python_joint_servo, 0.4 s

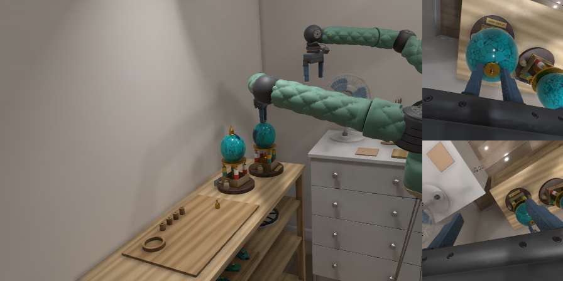R joints 119 40 -95 102 -66 98 -117, 726 -145 1329, 0 0 -100, 0 100 0, 110. L joints 105 17 -106 70 106 -84 70, 944 2 1117, 0 0 -100, -34 94 0, 31. Torso joints 701. Base. Camera -373 1497 1644, 73 -62 -30, -67 -74 -9
right.servo_j([2.071, 0.704, -1.662, 1.785, -1.157, 1.716, -2.047])
right.gripper.move(0.110)
left.servo_j([1.827, 0.292, -1.848, 1.220, 1.858, -1.465, 1.228])
left.gripper.move(0.031)
torso.move(0.701)
base.move(0.000, 0.000, 0.000)

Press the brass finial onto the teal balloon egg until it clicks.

left.servo_j([1.850, 0.292, -1.852, 1.217, 1.878, -1.477, 1.222])
left.gripper.move(0.034)
